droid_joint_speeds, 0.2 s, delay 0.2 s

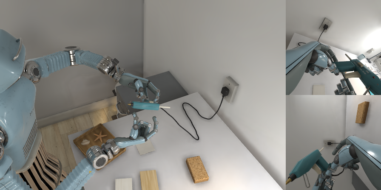R joints 27 18 -28 113 10 -21 143, 577 78 215, 12 84 53, 93 9 -34, 40, tips 16 45 128, 16 133 127, 7 69 82, -10 63 72, -21 60 63. L joints 29 67 -10 124 53 -46 113, 590 155 238, 19 -94 -29, -92 -27 27, 25, tips 16 -70 128, 25 -111 127, 7 -112 127, -10 -64 58, -22 -62 51. Torso joints 291. Camera 593 -627 1043, -2 71 -70, 100 4 1

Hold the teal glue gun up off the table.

[0.00, 0.00, 0.00, 0.00, 0.00, 0.00, 0.00, 0.64, 0.000, 0.000, 0.000, 0.000, 0.000, 0.000, 0.000, 0.000, 0.000, 0.000, 0.000, 0.000, 0.000, 0.000, 0.000, 0.00, 0.00, 0.00, 0.00, 0.00, 0.00, 0.00, 0.91, 0.000, 0.000, 0.000, 0.000, 0.000, 0.000, 0.000, 0.000, 0.000, 0.000, 0.000, 0.000, 0.000, 0.000, 0.000, 0.000]
